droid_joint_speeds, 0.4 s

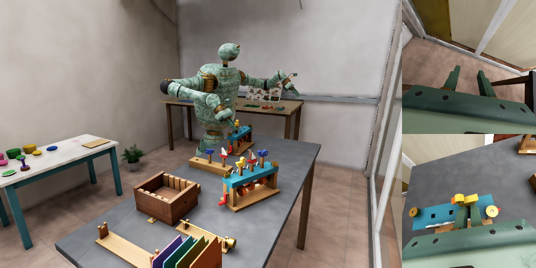R joints 92 109 -97 129 67 -39 -134, 445 -465 138, 72 3 -70, 4 -100 -1, 9. L joints 66 60 -42 124 78 -108 -87, 573 324 221, 69 11 -71, 18 -98 2, 40. Torso joints 234. Base. Camera 1010 -1554 503, -57 77 -31, 81 58 -4

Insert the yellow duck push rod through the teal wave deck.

[0.10, -0.02, -0.14, -0.02, -0.08, 0.01, 0.02, 1.00, 0.00, 0.00, 0.00, 0.00, 0.00, 0.00, 0.00, 0.63, 0.000, 0.000, 0.000, 0.000]
